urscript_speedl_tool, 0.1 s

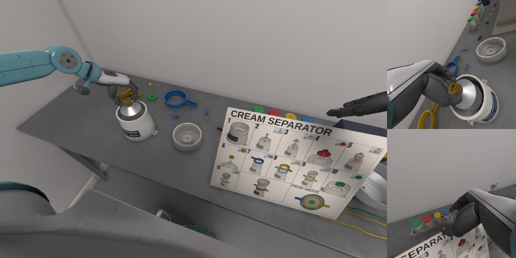R 342 255 250, -26 79 56, 90 0 43, 26, tips 15 19 124, 15 75 126, 7 44 74. L -257 414 447, -1 100 -1, -77 -1 -64, 35, tips 15 -21 125, 24 -72 125, 7 -72 125. Base. Head 20 53. Camera 590, 0 80 60, 100 0 0

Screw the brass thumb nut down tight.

speedl(in_tool([0.000, 0.000, 0.000, 0.00, 0.00, 0.00]), a=5) # right
rq_move(187) # right
set_thumb([0.000, 0.000, 0.000]) # right
set_index([0.000, 0.000, 0.000]) # right
set_middle([0.000, 0.000, 0.000]) # right
speedl(in_tool([0.005, -0.004, 0.002, -0.01, -0.01, -1.38]), a=5) # left
rq_move(159) # left
set_thumb([0.000, 0.000, 0.000]) # left
set_index([0.000, 0.000, 0.000]) # left
set_middle([0.000, 0.000, 0.000]) # left
set_base([0.000, 0.000, 0.00])
set_head([0.00, 0.00])
